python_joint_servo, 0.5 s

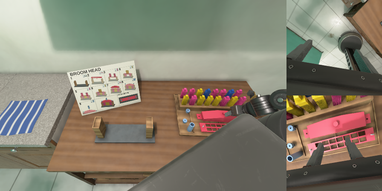R joints 104 117 -135 108 -38 -22 -75, 218 -672 159, 31 -20 -93, -55 -84 -1, 56. L joints -24 128 23 114 -70 28 134, 418 473 478, 0 0 -100, 0 -100 0, 110. Torso joints 916. Base. Head -30 50. Camera 116 -39 807, 56 -32 -77, -50 -87 0
right.servo_j([1.810, 2.049, -2.363, 1.880, -0.664, -0.388, -1.311])
right.gripper.move(0.056)
left.servo_j([-0.411, 2.226, 0.401, 1.989, -1.217, 0.497, 2.347])
left.gripper.move(0.110)
torso.move(0.916)
base.move(0.000, 0.000, 0.000)
head.move(-0.523, 0.872)

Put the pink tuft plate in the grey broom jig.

right.servo_j([1.845, 2.037, -2.458, 1.790, -0.577, -0.344, -1.374])
